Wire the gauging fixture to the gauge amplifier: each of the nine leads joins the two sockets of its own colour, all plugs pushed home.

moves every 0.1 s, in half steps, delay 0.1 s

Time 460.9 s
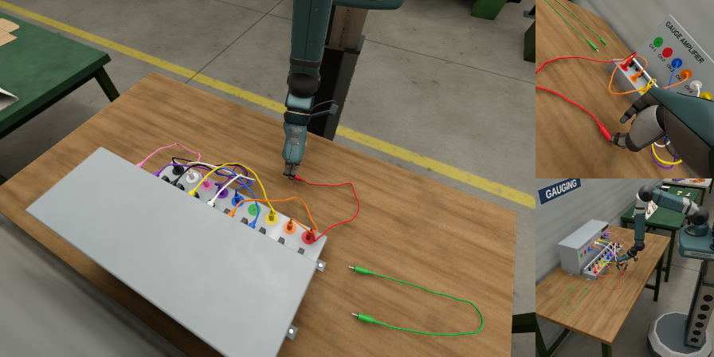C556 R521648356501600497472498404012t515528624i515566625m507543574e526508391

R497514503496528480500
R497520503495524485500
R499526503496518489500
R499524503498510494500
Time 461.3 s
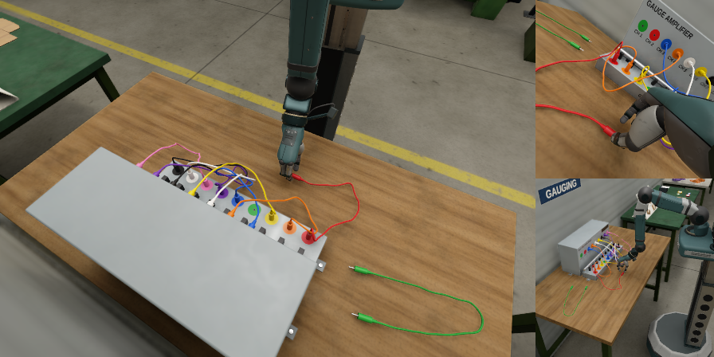C556 R521651356514599492454499411012t515528624i515566625m507543574e525512390

R500518500
R500510500
R500504500500500500500
hold
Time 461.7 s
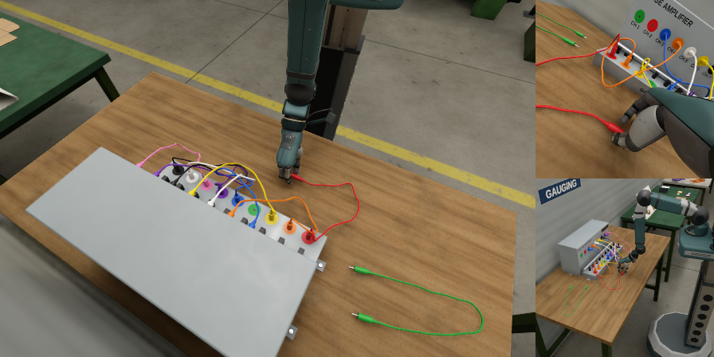C556 R521655356516598491450500414012t515528624i515566625m507543574e524516389

Rt500505500i500496500
hold
Rt500505500i500496500
Rt500505500i500496500
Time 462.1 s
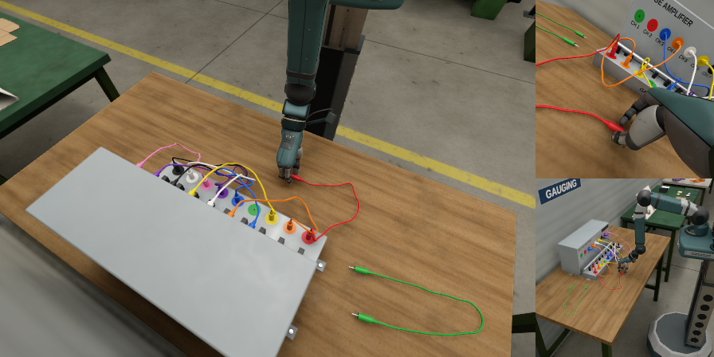C556 R521655357516598491450500414007t515531625i515563625m507543574e524516389

Rt500505500i500496500
Rt500506499i501496500
Rt500504499i501495500
Ri500498499
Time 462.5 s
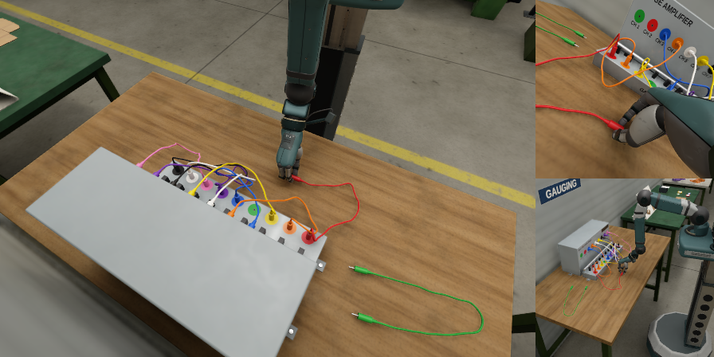C556 R521655357516598491450500414002t515534625i516559626m507543574e524516389

R499502498502494506500i500498499m500500498
R501502497506482513500t500503499
R501502496508472518500m500500497
R501502496509468522500
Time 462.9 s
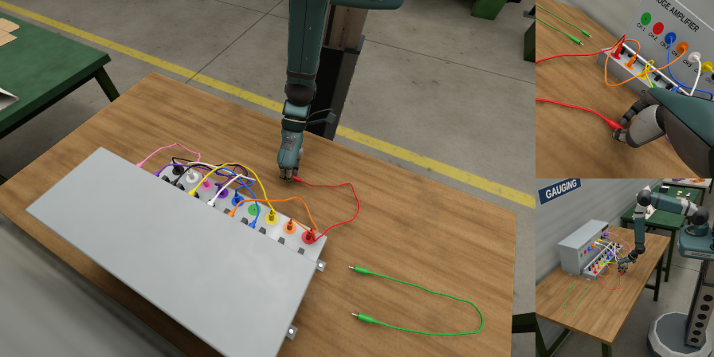C556 R521655356512599494457500410002t516534624i516559625m507543572e525516389

R501504497509466522500
R502504499507466523500
R502504499505468522500
R502504499505468522500
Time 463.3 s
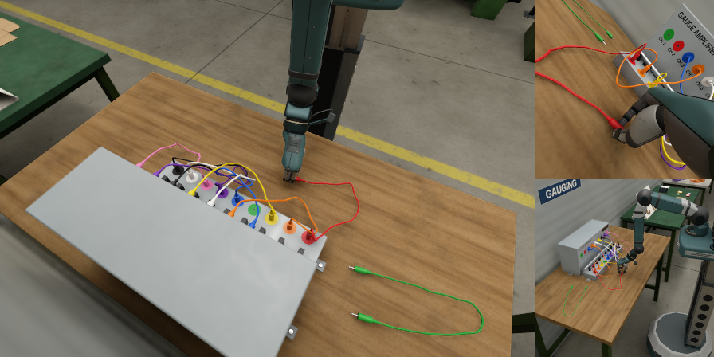C556 R521655356496600501479500402002t517534624i516559625m507543571e526515389

R502504499503468522500
R503504501501468523500
R503506501500468525500t497502499
R503506501500468525500
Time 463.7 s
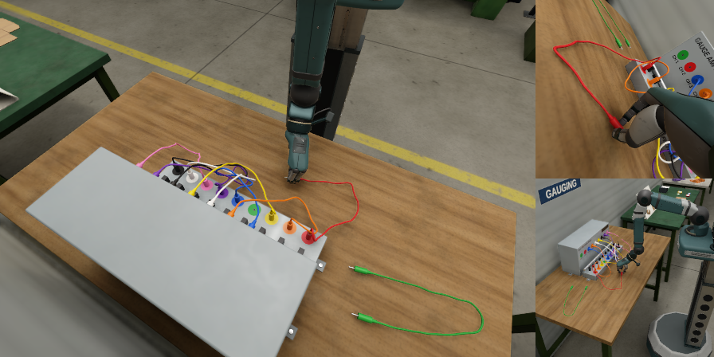C556 R521655356481598499501500400002t517535624i516559625m507543571e528515389

R501506504498468526500
R501506504496470527500
R503506503494470527500
R503506503494472527500
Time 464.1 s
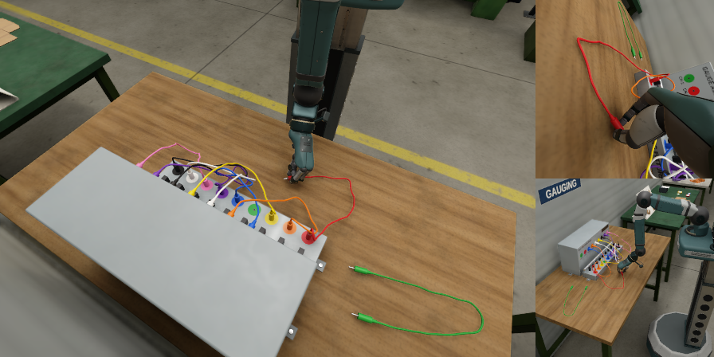C556 R521655356464593491523499403002t515534624i516559625m507543571e529516388

R502506506492472528500
R502508506490474528500
R502508506488476529500
R502508506488476527500
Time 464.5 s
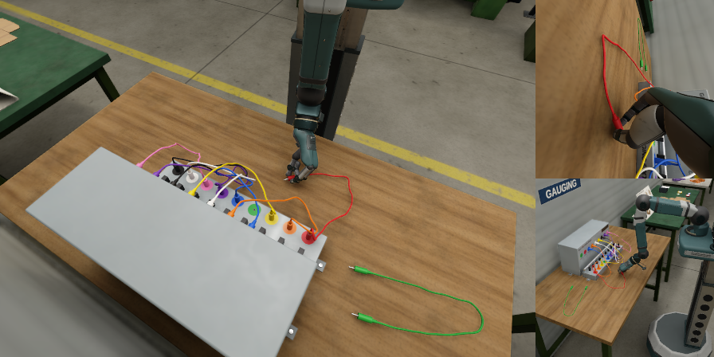C556 R521655356450583476542499409002t515534624i516559625m507543571e530521387

R502508506486478530500
R502508506484480530500
R502510506482482529500
R501510504480482529500
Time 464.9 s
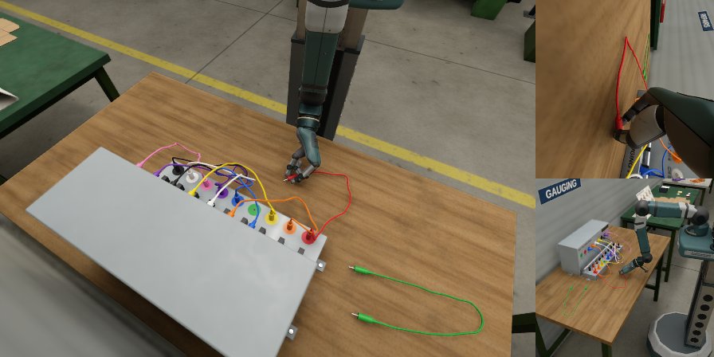C556 R521656356439568460555500416002t515535624i516560625m507543571e532529385

R501508504484486524500t501502500
R501506502492494513500
hold
hold
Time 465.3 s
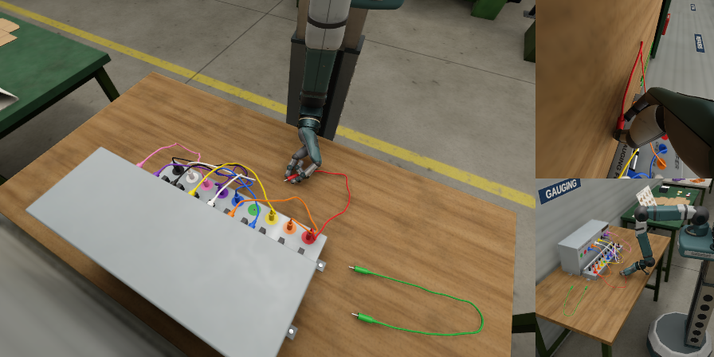C556 R521656356434556449561500421002t515535624i516560625m507543571e532537385

Rt501503499i501495498
R500500500t501507498i501491497m500500498
R501492497t502512497i503486495m500500497
R505482494500498500500m500500497
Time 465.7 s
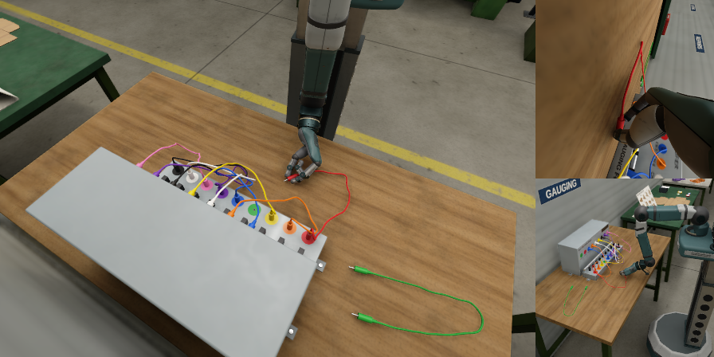C556 R521656356434556449561500421001t515535624i516559625m507543570e532537385

R507468489t501510497i502489496m500500497
R508456487500496500500t501506498i500494498m500500497
R509446482t501505499i500495499
R511442482501496502500m500501498
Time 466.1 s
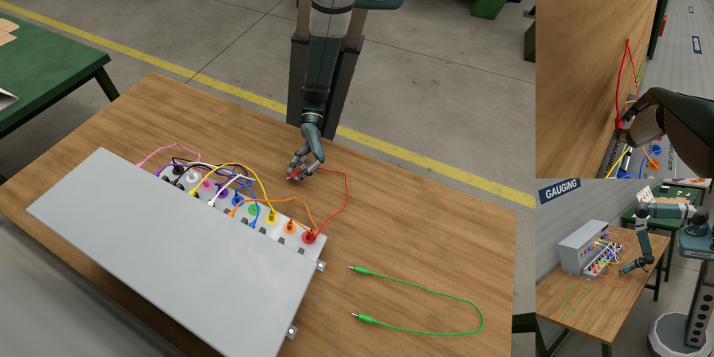C556 R522649354435556448562500422001t515535624i516558625m507544566e533531385

R513442481503494503500
R513442481508492506500
R511442482513490508500
R510442480516488512500
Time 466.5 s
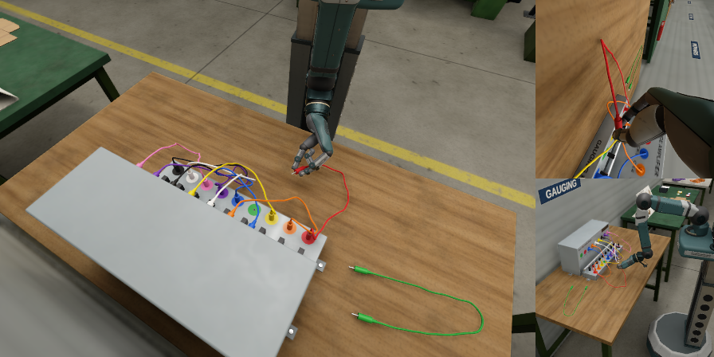C556 R525637350436556447566505425002t515535625i516559626m507545565e536517387

R510440478519486513500
R509436476519486515500
R504430472521486514500
R497428465521486514500
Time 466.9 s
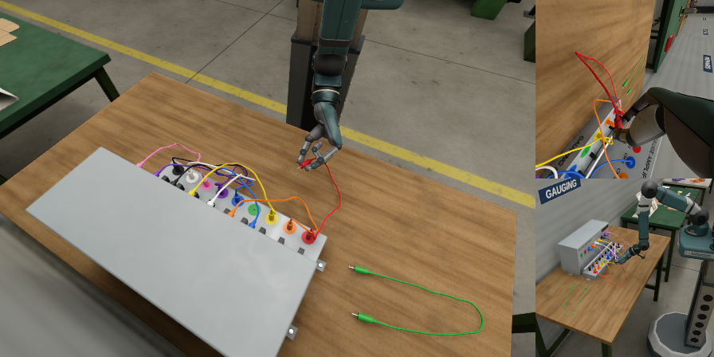C556 R527624345435556448572521433002t515535625i516559626m507545565e539499393

R490428455521488514500
R485430446521488512500
R480442435521488512500
R475460428521488512500t501506498i500494498
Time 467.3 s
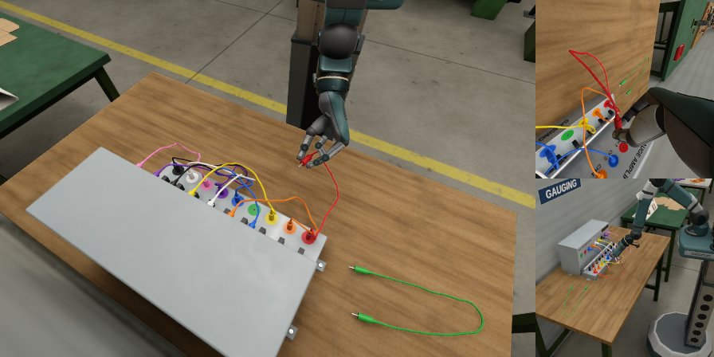C556 R525609336434557451574538444002t515535625i516559626m507545565e540483402

R472480417521488512500t501508498i501492497
R471492408521488512500t501509497i501491497m500500499
R472502410522488510500t502510497i502490497
R471508415522486510500t502512496i502489496
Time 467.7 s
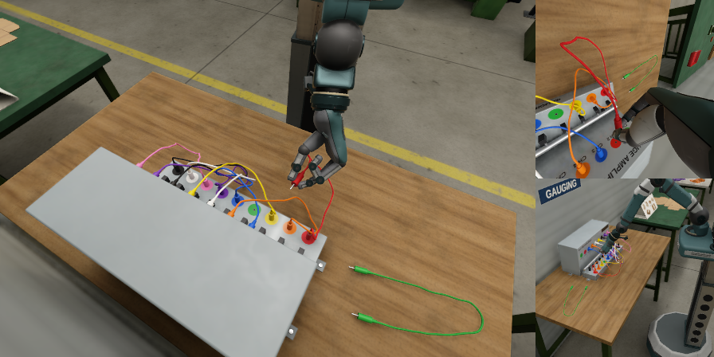C556 R519606318433558454575552458002t516535625i516558625m507545564e539484402

R473518427520486510500i502488495m500500499
R476528438519486509500t501512496
R481536452517488507500
R482540464512490505500
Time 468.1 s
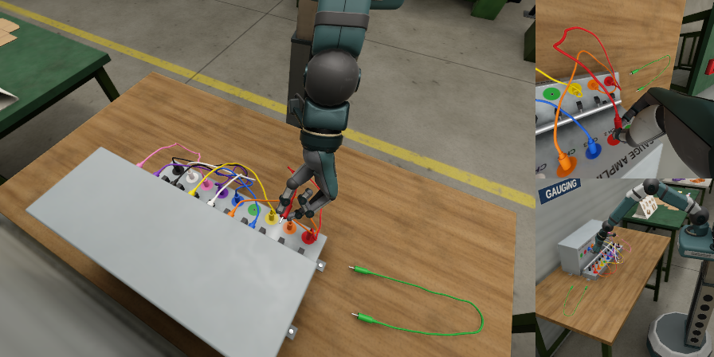C556 R513610304434561456575561474001t516535624i516558625m507545563e536495395

R486534475508494504500
R491524484505496503500
R497512490t500508498i501492498
Rt500505499i500495499
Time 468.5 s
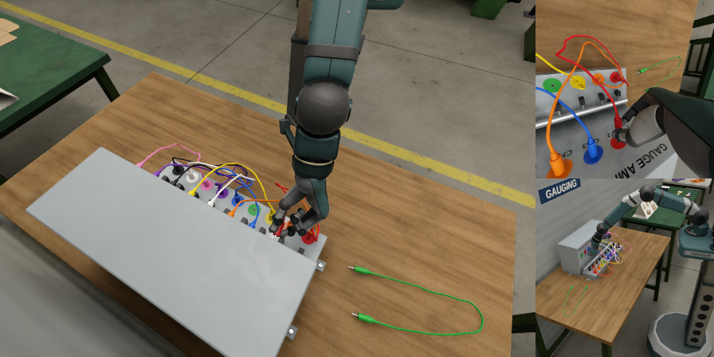C556 R510616299435562457574564481001t516535624i516558625m507545563e535506390

Ri501495499m500500501
hold
R500500500
hold
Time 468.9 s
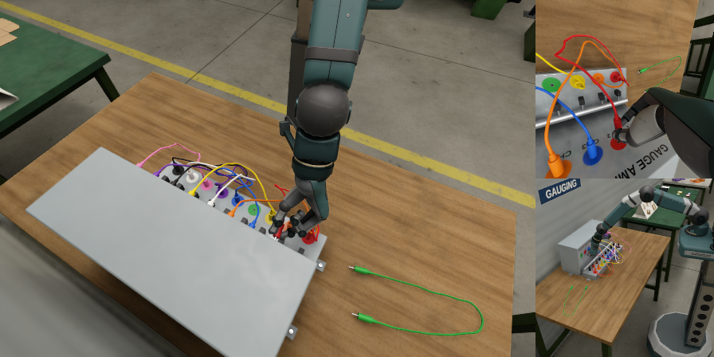C556 R511617299435562457574564481002t516535625i516559625m507545564e535506390

hold
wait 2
R494500489494514494500
R490502480488524489500
R488502483491520490500m500500502
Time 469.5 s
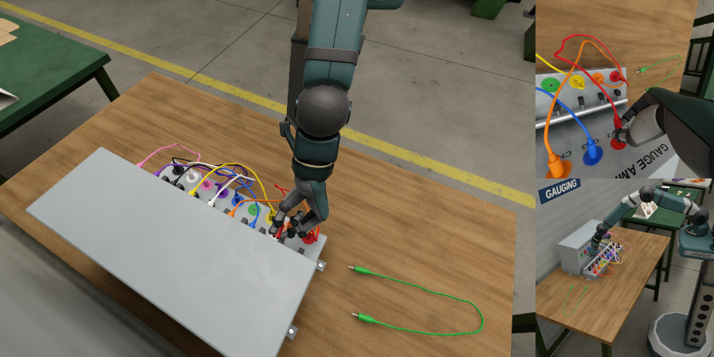C556 R510617298434562458574563477002t516535625i516559625m507545564e534507390

R493502490
R495498491
R496500493500500500500
hold
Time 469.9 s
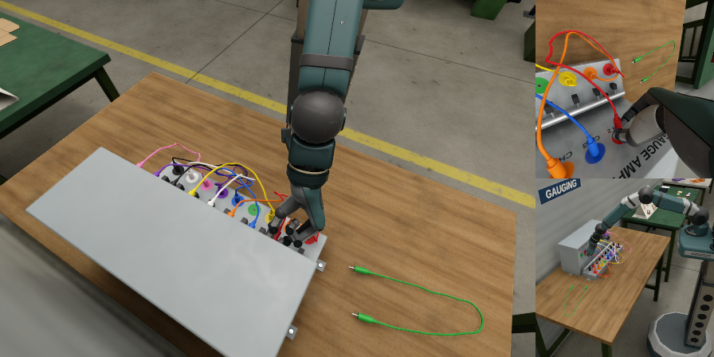C556 R508617295433564461574559468002t516535625i516559625m507545566e534509389

hold
R499500498
Rt501507498i501492498m500500499
Rt500510497i501490496m500500498
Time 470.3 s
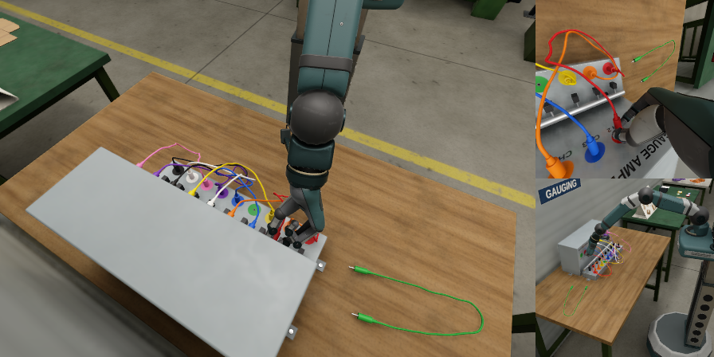C556 R508617295433564461574559468002t516535625i516559625m507545566e534510389

Rt501515495i502485494
Rt501518494i503483493
R496500495t501518493m500500499
R493498492
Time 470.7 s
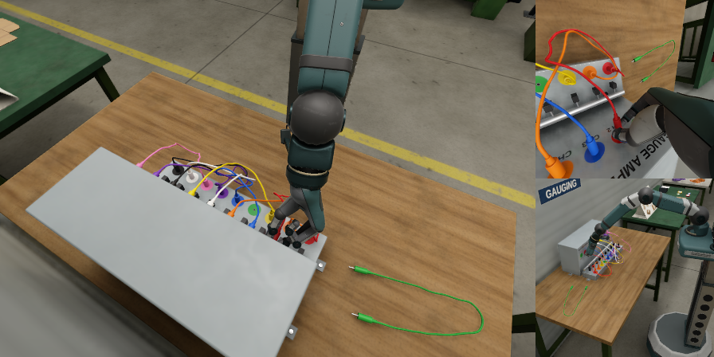C556 R508617295433564461574559468001t516535625i516557625m507545564e534510389

R492498488
R489498487500502500500
R490498488
hold
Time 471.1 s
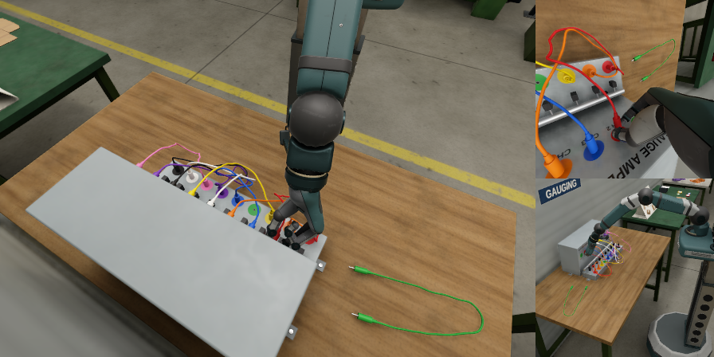C556 R508617293433564462574559468000t517536624i517558625m507545563e533511389

R496498493498500501500
R496498493
hold
Rt499516494
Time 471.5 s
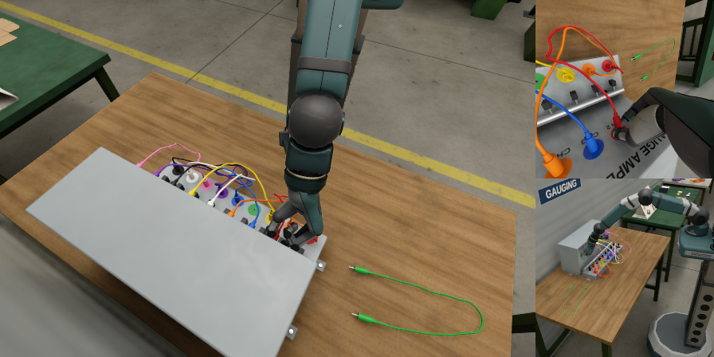C556 R507617293433564462574559468000t517536624i517558625m507545563e533512388

R495500497496498501500t499510497i501490496
R499502503491496505500t500502500i500498500
R501504508487494506500t500499500i500501500
R503504510485492507500
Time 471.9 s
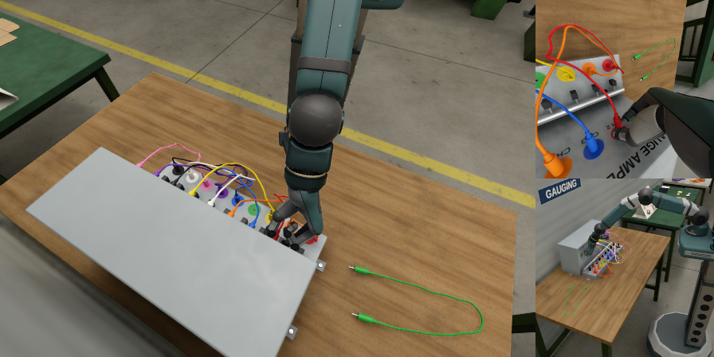C556 R507617293433563461574559468001t517536624i516558625m507545563e533510389

R504504511486492509500
R504504511484492509500
R504504511484492509500
R504506511486494509500
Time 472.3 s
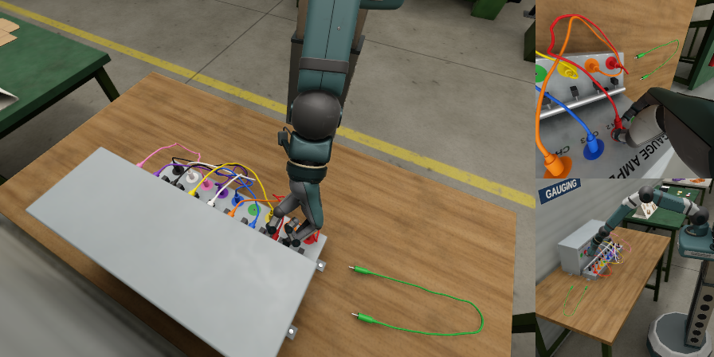C556 R508617295432553450572559465004t517534624i516560625m507545563e534507390

R504506511486494509500
R504504511484494509500t501501499
R504504511488494508500t502502499i500498499
R502502508493496504500
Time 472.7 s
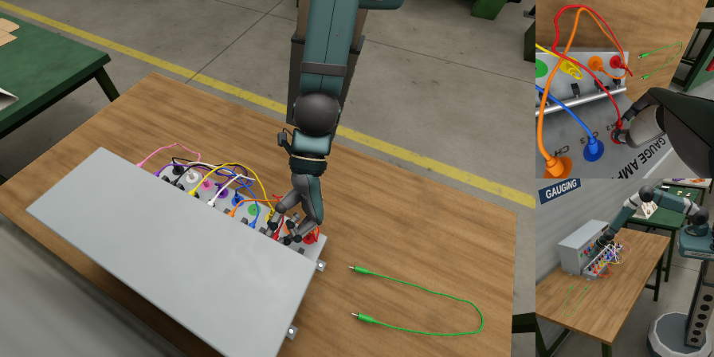C556 R509618296432543441571560462004t516533624i516560625m507545563e534507390

hold
hold
Rt500508498i501493498m499499510
Rt501520493i503482493m499499508
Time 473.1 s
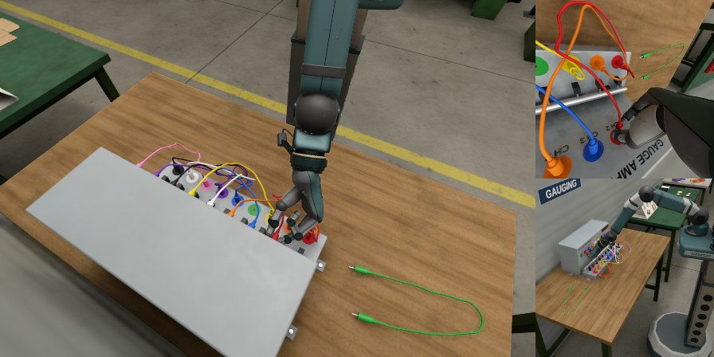C556 R509618297432540438570560461004t517534624i516560625m507545564e534507390

Rt502530486i505472486m500500503
Rt503530486i505472485m500500497
R500498500i505471485
R497496499m500500497
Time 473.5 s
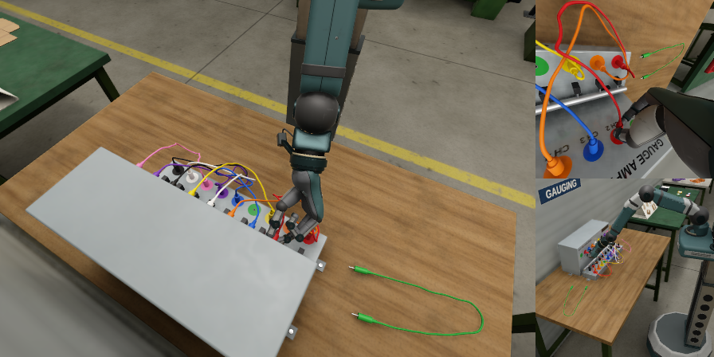C556 R509618297432540438570560461000t516537623i516558624m506544568e534507390

R494494494t503527487i505473486m500500497
R490494488500502500500t502520492i503479491m500500497
R487492485t502518493i503481492m500500497
R486492483t502521491i502478490m500501498
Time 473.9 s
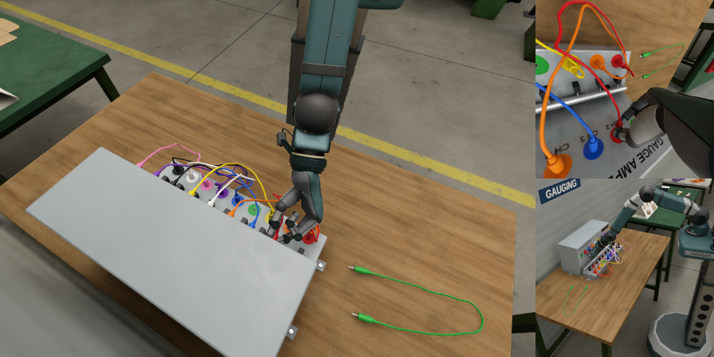C556 R508617297432540439570560461000t517537623i520558625m506544565e534507390

R486494481t502524490i500474488
R485494480498502501500t503526488i503472486m500501499
R483494478t502528486i505471485
R483498478
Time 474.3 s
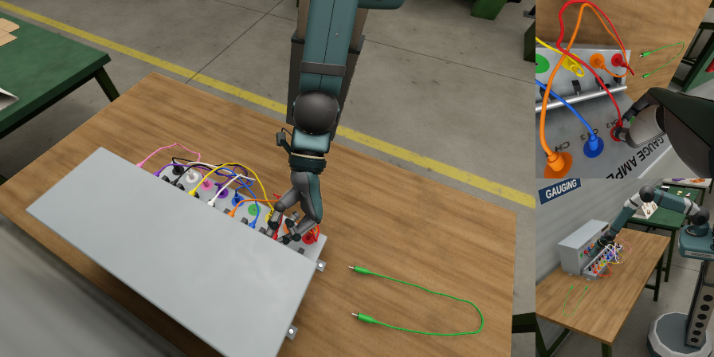C556 R508617296431541440570560461000t518537623i516558624m506545563e534507390

R483498478
R483498478
hold
hold
R488496483
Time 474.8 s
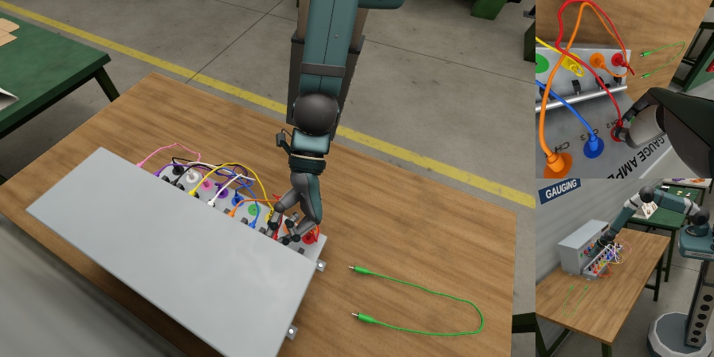C556 R508617296431541440570560461000t518537623i516558624m507545563e533507390

R491494484
R488494481
R485492478
R485494478
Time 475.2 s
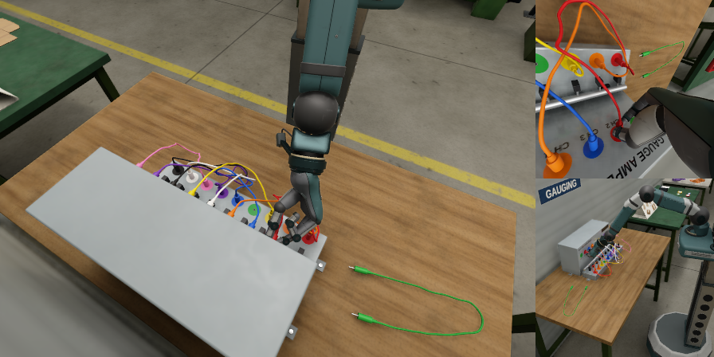C556 R508617296432541440570560461000t518537623i516558624m507545563e534507390

R485500480
hold
R488498483498500501500
hold
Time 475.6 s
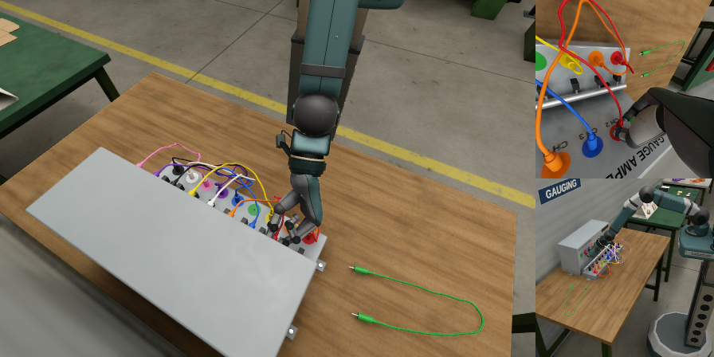C556 R508617295432541440570560461000t518537623i516558624m507545563e533508390

hold
R493500492t501522491i504478491
R497500499t500508498i501492498
R497500499t500499500i500501500
R499500498498500501500t500497500i499503500
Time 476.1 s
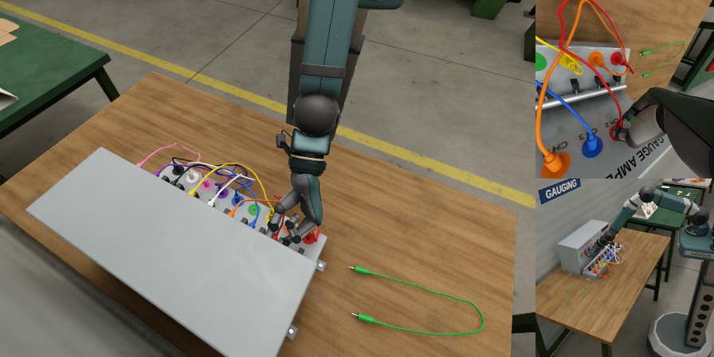C556 R508617295432540439570560461001t517536623i516559625m507545563e534507390

R504494501
R511488507500498500500t500500499i500499500
R520480517500496500500t500493500i500505500m500500502
R527474527500496500500t499492501i500506500
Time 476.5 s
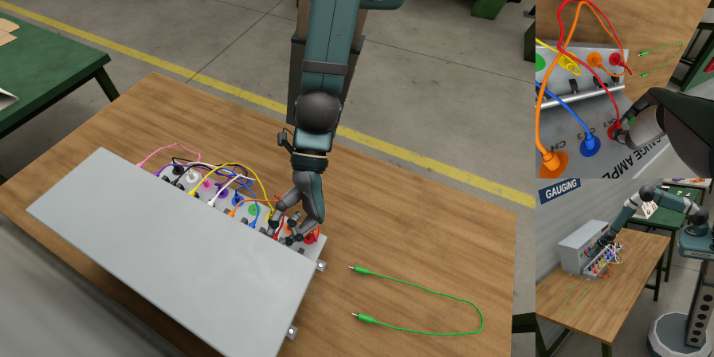C556 R509616296432540438570560461004t517534623i516561625m507545563e534506390

R527468540500496500500t498492501m500499507
R523464552i499504501m500499504
R516466551m500499507
R511472543m500500505
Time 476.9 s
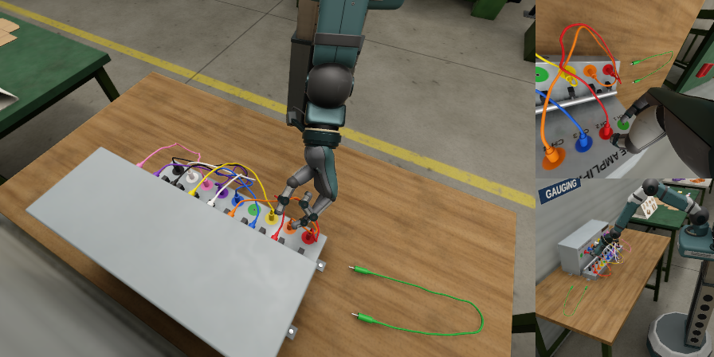C556 R515610303433540437571560463015t516526624i515567625m507544568e537496394

R505484523500500500500m500500505
R501496508
hold
hold
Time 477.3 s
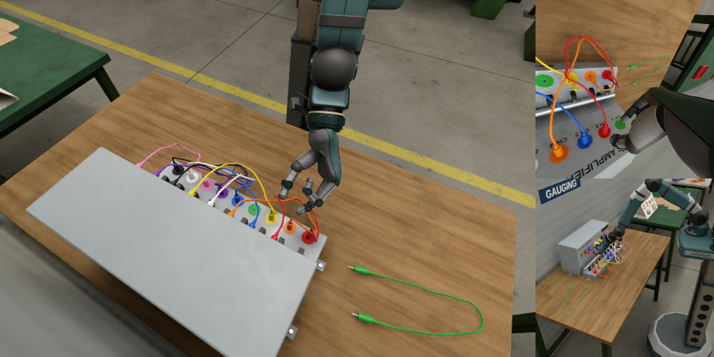C556 R516606309434540436571560463016t516525624i515569626m507543573e538491397

R507498496501502496500t499503501i500496500
R514498491501506489500t500507499i501491498
R524498484499512484500t500503500i501497499
R531498480499516477500
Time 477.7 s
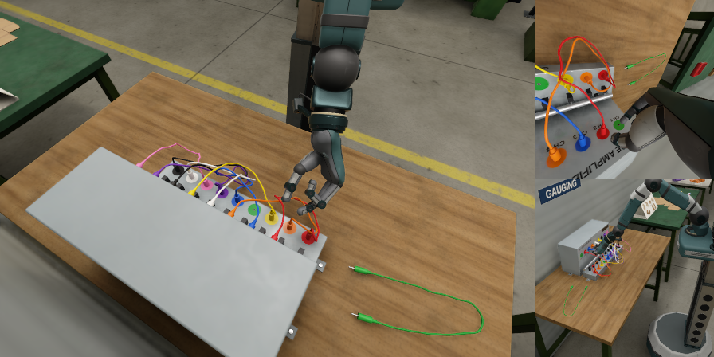C556 R518606308434543439573556461009t515529624i515563625m507543574e538491397

R536496476500518475500i500503501
R541496477500520473500
R542496474499520471500
R542496474502520472500
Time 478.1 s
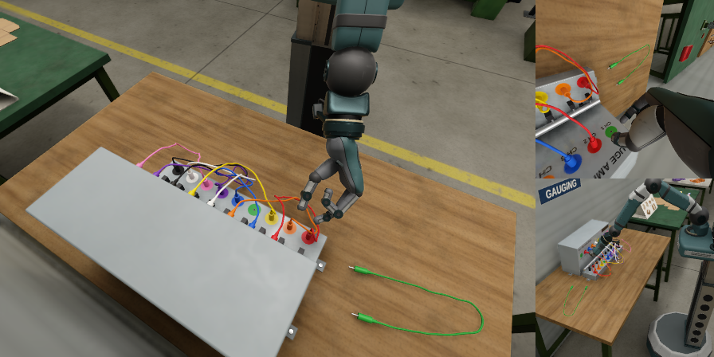C556 R526606304435555447576542451011t515529624i516566625m507543574e541492396

R542496474502522472500
R542496474501522470500
R542496474502522472500
R540496475502522472500
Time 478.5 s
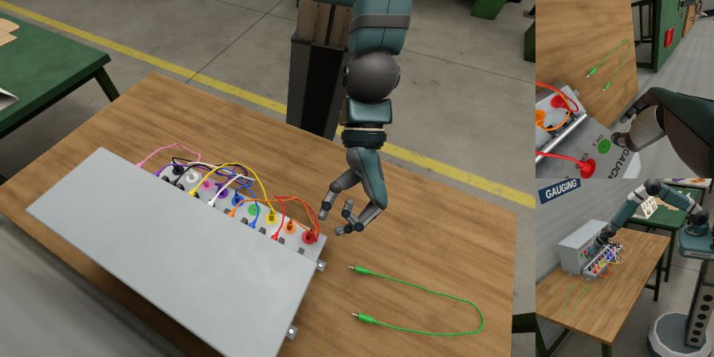C556 R534606298441568458574527439011t515529624i516566625m507543574e544494395

R540496475502522472500
R540498475502524472500
R538500475502524472500
R536504476502524472500
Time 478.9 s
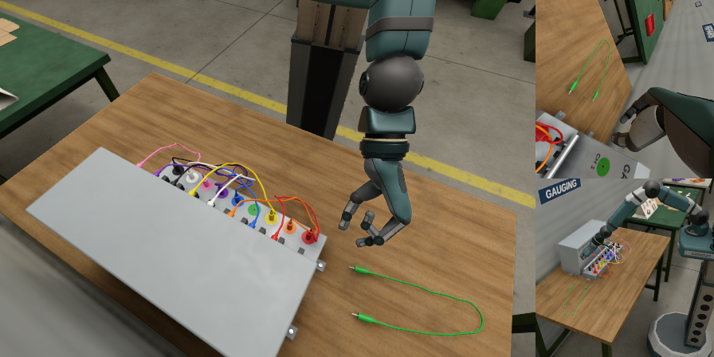C556 R542606294449580468567514427011t515529624i516566625m507543574e547497393

R529514480502526474500
R524524482504526473500
R519534486504528473500
R515538487502528474500
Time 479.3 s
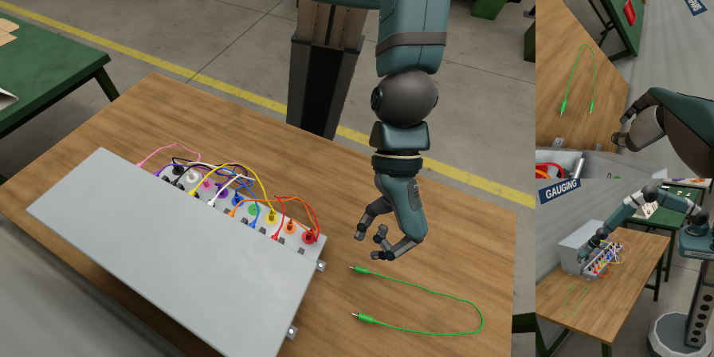C556 R548609290459588478556505418011t515529624i516566625m507543574e549502391

R512540490502528474500
R512542490502530474500
R512542490502530474500
R512544490502530474500
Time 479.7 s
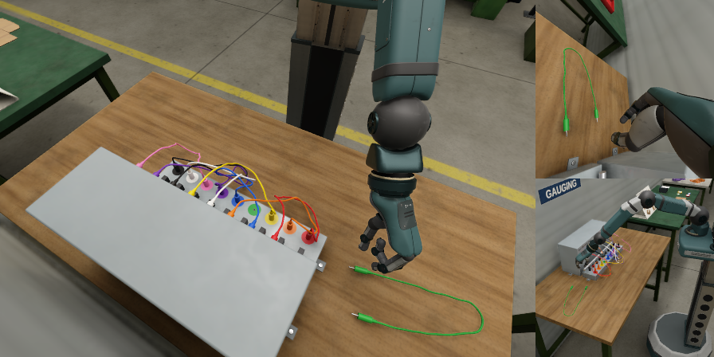C556 R551618288475596488536498407011t515529624i516566625m507543574e549510388

R512542490502530474500
R512544490502530474500
R510544491502530474500
R510544493502530474500
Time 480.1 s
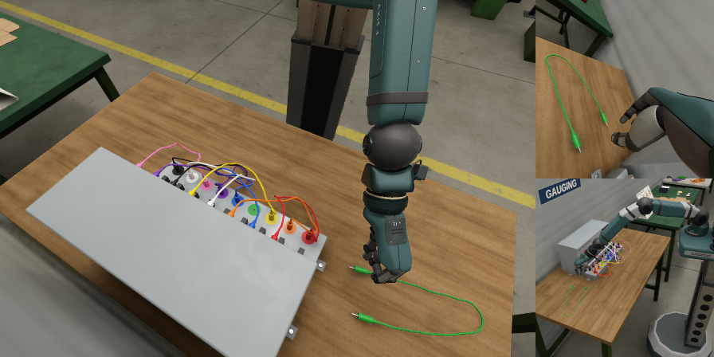C556 R554628286491599494514495401011t515529624i516566625m507543574e549519385

R508546493503530476500
R506550494503530476500
R503550495503528476500
R501548497502526479500
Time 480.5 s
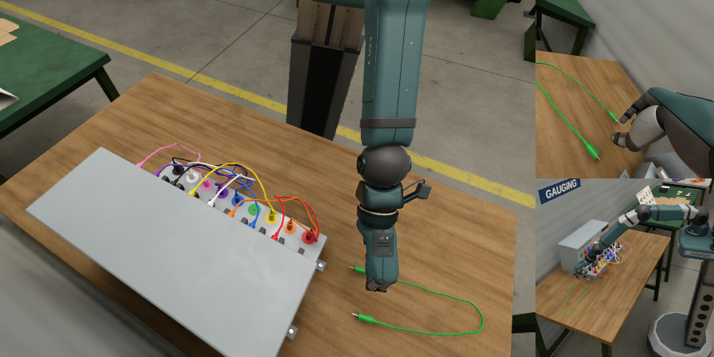C556 R557637285508600496491497400011t515529624i516566625m507543574e549529384

R500540500501522483500
R498532501501516489500
R498516501500508494500
R498506501
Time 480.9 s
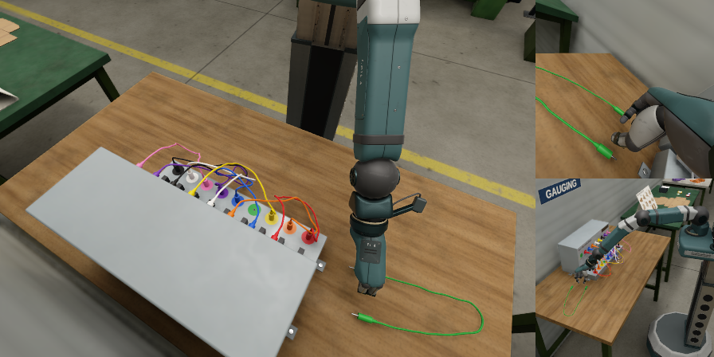C556 R557645284518598496477500403011t515529624i516566625m507543574e549537384

hold
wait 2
R501506510
R502514520
R505522528
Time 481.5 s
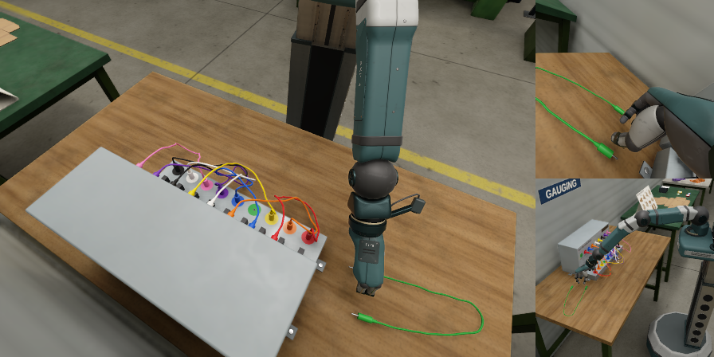C556 R557646285519598495477500403011t515529624i516566625m507543574e549538384

R505528530
R505532523
R502532514
R501524504
